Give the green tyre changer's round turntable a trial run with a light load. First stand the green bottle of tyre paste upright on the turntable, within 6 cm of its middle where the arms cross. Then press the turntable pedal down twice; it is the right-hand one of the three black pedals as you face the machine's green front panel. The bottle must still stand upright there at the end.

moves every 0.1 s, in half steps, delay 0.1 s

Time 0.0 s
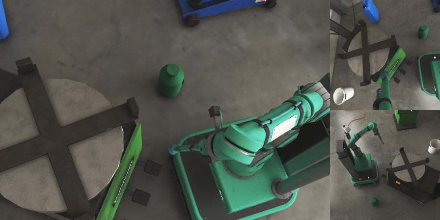C569 R535796331457589518585532541040e639771365

hold
R495506508502502499500
R485518523506508498500
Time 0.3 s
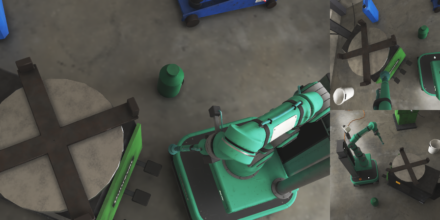C569 R535796331457589518585532541040e639771365

R476534539508512499500
R472544551513516500500
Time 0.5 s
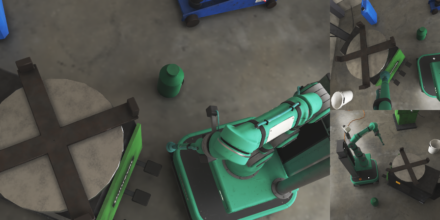C569 R533799334459588522587531539040e639771364

R470550562515520499500
R466558570515522499500
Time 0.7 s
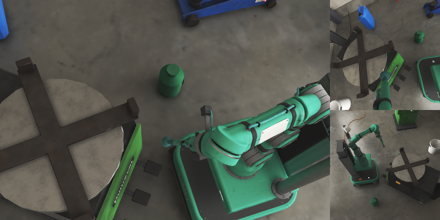C569 R530804341461587529589529534040e639771363

R468564576515522501500
R473564578516522503500
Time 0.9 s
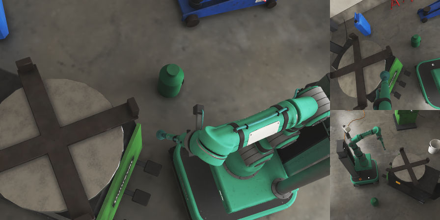C569 R526811349464586537592526528040e637771361

R479564580516522503500
R483564581513522501500
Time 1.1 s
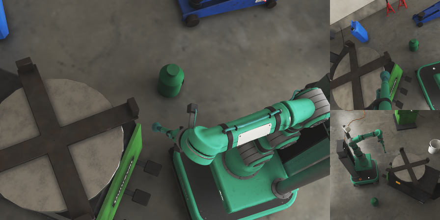C569 R523819358467583545594526522040e636771360

R487564580511520502500
R491564580510520505500
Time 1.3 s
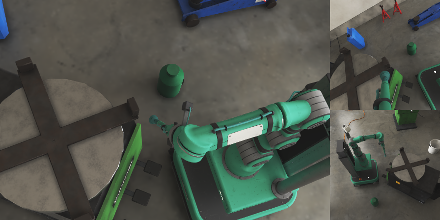C569 R522826366471581551596525515040e635770358

R495564579510518505500
R498566580508518505500
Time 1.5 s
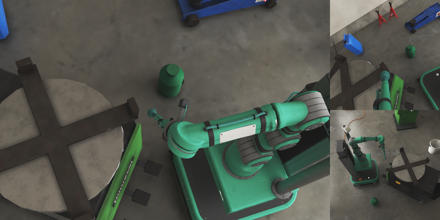C569 R521833375474579556596526509040e634770357

R501568578508518505500
R505568577507518506500
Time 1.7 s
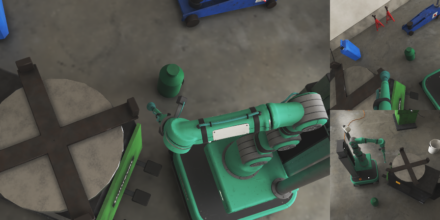C569 R521843386477576561596528501040e632770356

R507570576505518507500
R511570575505518507500
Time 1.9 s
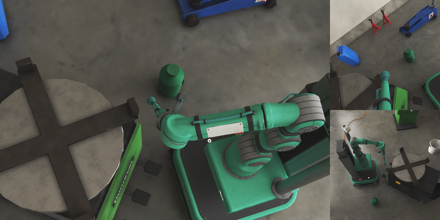C569 R521849393479575563595530496040e631771355

R513570574504516505500
R517570575504516505500
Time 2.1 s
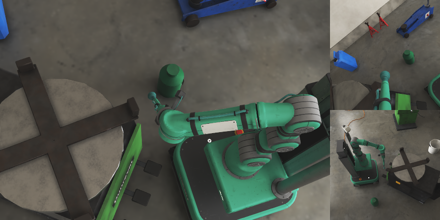C569 R522857401482574565594532490040e628771355

R519570574502516506500
R520570571502516506500
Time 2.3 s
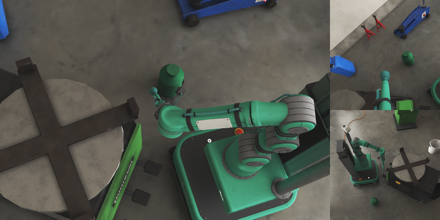C569 R524865410485573567593533485040e625771354

R524570570500516506500
R524572570500516506500
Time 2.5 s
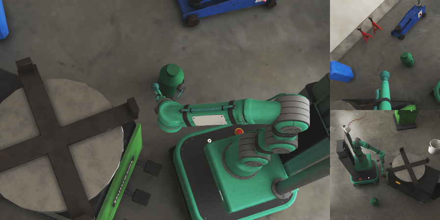C569 R527873418488573568591535479040e621771355

R526572569500516506500
R528572569500516506500
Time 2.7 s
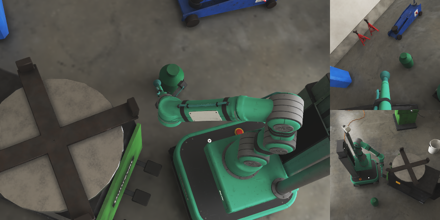C569 R529881426490573568589537473040e617772356

R529570568500516506500
R529572566500518506500
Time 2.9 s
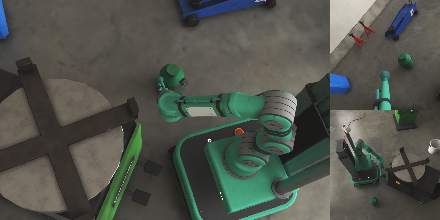C569 R533889433493573568586539467040e611773358

R531572565500518504500
R531572567500518504500
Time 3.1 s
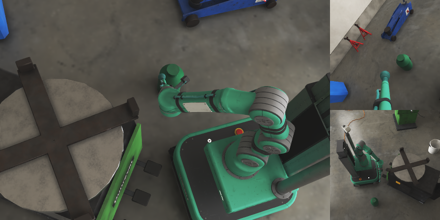C569 R536898441496573568583540461040e606775361

R531572567500518506500
R531572565500518506500
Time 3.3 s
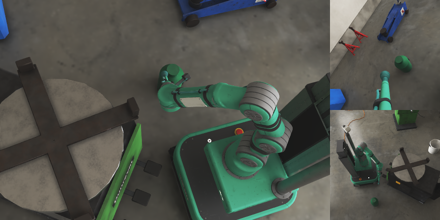C569 R539906448500574568579541455040e599778366

R531570565500518504500e451534557
R531572565500518504500e450536561
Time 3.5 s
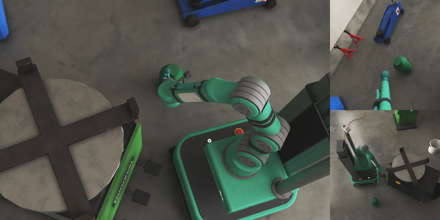C569 R543914456504574567575543449040e594782372

R531574565500518504500
R532574563500518504500
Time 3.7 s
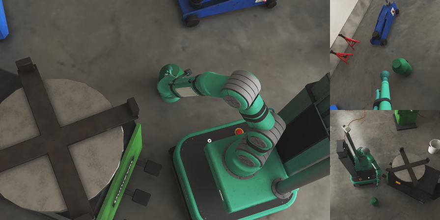C569 R546922463507575566570543443040e588786379

R531574561498518505500
R529576560498518505500
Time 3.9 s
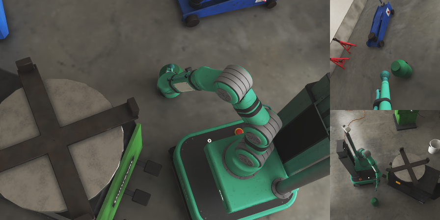C569 R550931470511576564565544438040e584791386

R526580559498518505500
R525582557496518506500
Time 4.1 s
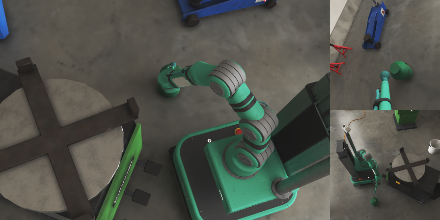C569 R553940477514577562560544433040e580797393

R523584551492518507500
R519588544490516508500
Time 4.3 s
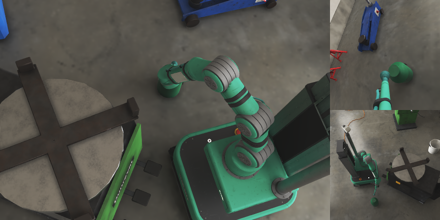C569 R556950483517579559553543427040e577804401

R512586534488512509500
R508576523486508509500
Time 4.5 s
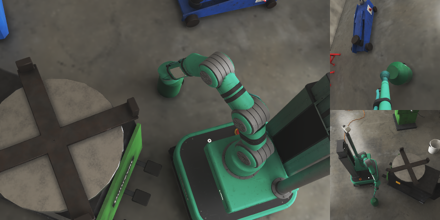C569 R558960488518582554548541422040e575812408

R505560513486506509500
R504548505488502509500
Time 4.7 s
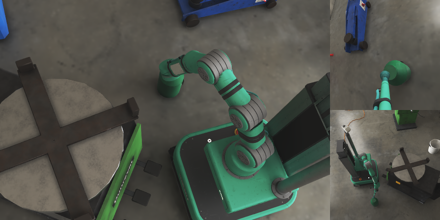C569 R559968490517585549544538419040e575818414

R501528502492500507500
hold
